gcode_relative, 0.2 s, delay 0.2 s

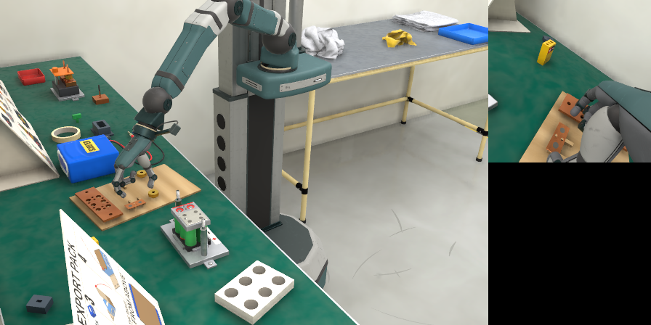R 341 -673 54, 24 2 -97, 5 -100 -1, 41, tips 15 8 117, 15 85 118, 6 44 74. Base. Camera 1453 -1122 776, -72 51 -48, 57 82 1

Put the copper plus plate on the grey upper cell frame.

G91 G1 X-0.1 Y-0.2 Z-1.0 A0.0 B0.0 C0.0 S41.4
